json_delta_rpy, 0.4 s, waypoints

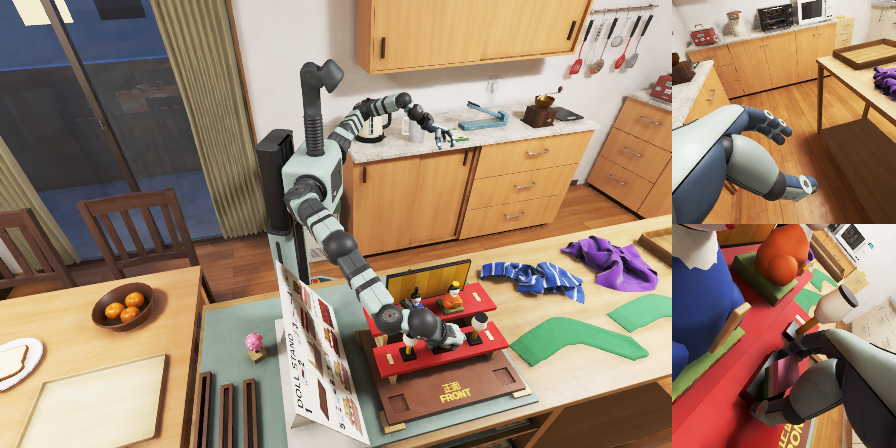R 559 -507 117, -6 12 -99, 88 47 1, 54, tips 13 7 105, 20 73 106, 5 73 105, -9 37 47. L 522 399 263, 39 -51 -77, -79 -61 0, 50, tips 13 -8 105, 20 -71 106, 6 -71 106, -8 -34 55. Base. Camera 451 -1077 942, -23 75 -62, 96 27 -3

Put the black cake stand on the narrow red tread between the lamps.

{"right": {"position": {"x": -0.4, "y": -0.3, "z": -2.7}, "grip": 0.49, "thumb": {"thumb_x": 0.0, "thumb_y": 3.0, "thumb_z": 0.0}, "index": {"index_x": 0.0, "index_y": -1.0, "index_z": 0.0}, "middle": {"middle_x": 0.0, "middle_y": -2.0, "middle_z": 0.0}, "ring": {"ring_x": 0.0, "ring_y": 0.1, "ring_z": 0.0}}, "left": {"rotation": {"roll": -0.1, "pitch": 0.0, "yaw": 0.0}, "grip": 0.63, "thumb": {"thumb_x": 0.1, "thumb_y": -0.2, "thumb_z": 0.0}, "index": {"index_x": 0.0, "index_y": -0.2, "index_z": 0.0}, "middle": {"middle_x": 0.0, "middle_y": -0.2, "middle_z": 0.0}, "ring": {"ring_x": 0.0, "ring_y": 0.1, "ring_z": 0.0}}, "base": {"forward": 0.0, "left": 0.1, "turn_left": 0.0}}
